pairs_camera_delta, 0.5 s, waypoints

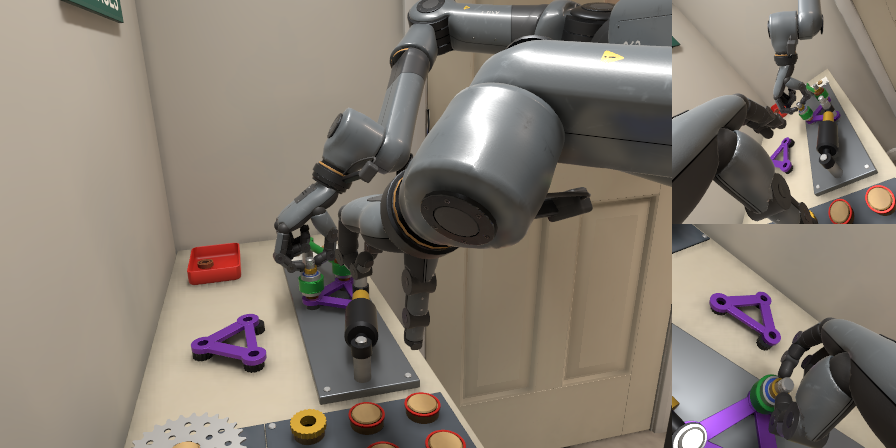R -44 71 801, 14 95 28, -97 18 -15, 6, tips 17 29 108, 25 60 109, 6 44 68, -13 41 61. L 47 63 483, -7 80 59, 37 57 -73, 96, tips 17 13 122, 29 -106 123, 6 -107 125, -13 -40 67. Base. Camera 395, -5 -95 -31

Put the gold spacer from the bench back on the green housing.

R: position x=+0 y=+3 z=+1 rotation rx=-0.1 ry=+0.0 rz=+0.0 grip=-2 thumb thumb_x=+0 thumb_y=+1 thumb_z=+0 index index_x=+0 index_y=-1 index_z=+0 middle middle_x=+0 middle_y=+0 middle_z=+0 ring ring_x=+0 ring_y=+0 ring_z=+0 | L: position x=+0 y=+0 z=+0 thumb thumb_x=+0 thumb_y=+0 thumb_z=+0 index index_x=+0 index_y=+0 index_z=+0 middle middle_x=+0 middle_y=+0 middle_z=+0 ring ring_x=+0 ring_y=+0 ring_z=+0 | base forward=+0 left=+0 turn_left=+0.0
